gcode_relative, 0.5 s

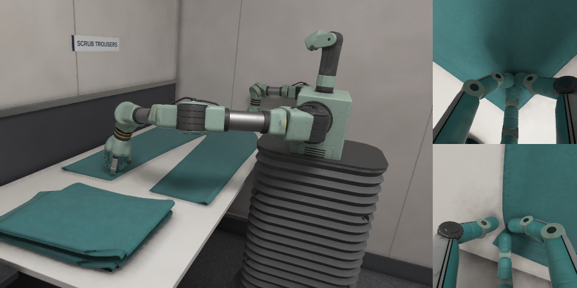R 397 -637 813, 0 0 -100, 100 -1 0, 15, tips 0 -18 144, 12 7 143, -12 7 143. L 713 310 817, 34 0 -94, -48 -86 -17, 12, tips 0 21 141, 5 9 142, -4 10 142. Base. Camera 25 1210 1299, 29 -91 -31, -94 -33 8

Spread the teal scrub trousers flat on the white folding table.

T1 G91 G1 X-0.3 Y0.0 Z0.1 A0.0 B0.0 C0.0 S0.0
T1 M100 (thumb) 0.0 17.3 -7.2
T1 M100 (index) -19.5 -11.7 -11.8
T1 M100 (middle) 19.4 -11.5 -11.6
T2 G91 G1 X-3.0 Y-0.1 Z-1.1 A0.0 B0.0 C0.0 S14.8
T2 M100 (thumb) 0.0 9.6 10.6
T2 M100 (index) 40.4 -23.2 34.6
T2 M100 (middle) -40.8 -23.3 34.1
